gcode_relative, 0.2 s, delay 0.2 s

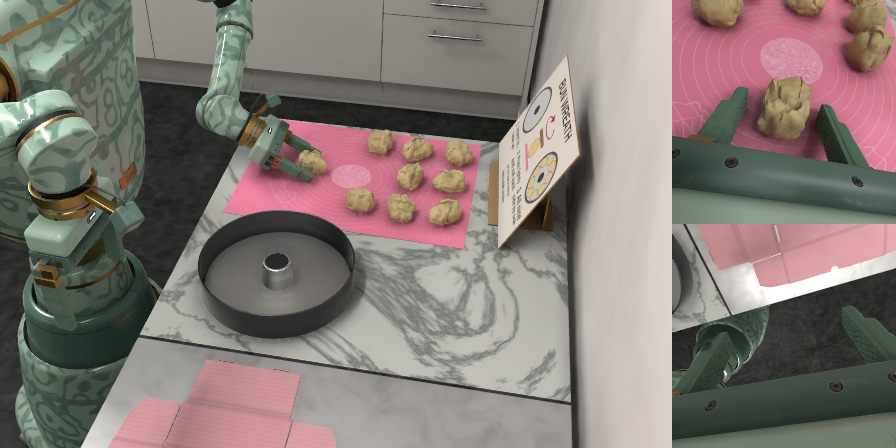R 342 -418 308, 0 0 -100, 0 -100 0, 110. L 404 265 16, 87 8 -49, 9 -100 0, 70. Base. Camera 794 -999 964, -20 74 -64, 97 26 0

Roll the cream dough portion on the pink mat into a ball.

T2 G91 G1 X-5.7 Y-0.2 Z17.1 A0.6 B-5.6 C0.2 S69.9
